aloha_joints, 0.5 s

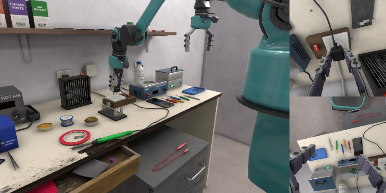R joints -8 28 121 0 90 16, 574 -102 273, 0 0 -100, 14 99 0, 116. L joints 7 62 129 -2 77 10, 750 272 98, 21 6 -97, -29 96 0, 35. Torso joints 203. Camera -146 590 347, 84 -46 -31, -48 -88 1
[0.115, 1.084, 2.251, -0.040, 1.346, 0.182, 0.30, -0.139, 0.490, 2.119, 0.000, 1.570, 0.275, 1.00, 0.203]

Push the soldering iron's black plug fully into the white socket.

[0.114, 1.133, 2.282, -0.042, 1.346, 0.184, 0.20, -0.139, 0.494, 2.119, 0.000, 1.571, 0.275, 1.00, 0.203]
